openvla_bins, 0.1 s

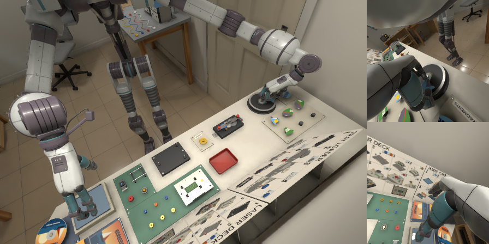R -278 199 589, 11 60 79, 21 76 -61, 119, tips 21 -14 152, 30 130 154, 6 130 155. L 470 -125 1060, 8 59 80, 98 -19 4, 16, tips 24 -32 133, 26 -82 135, 8 -55 84. Base. Camera 849, -11 -60 -79

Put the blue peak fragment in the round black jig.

128 128 128 128 128 128 255 128 128 128 128 128 128 128 128 128 128 129 129 127 127 128 28 128 128 128 128 128 128 128 128 128 128 128 128
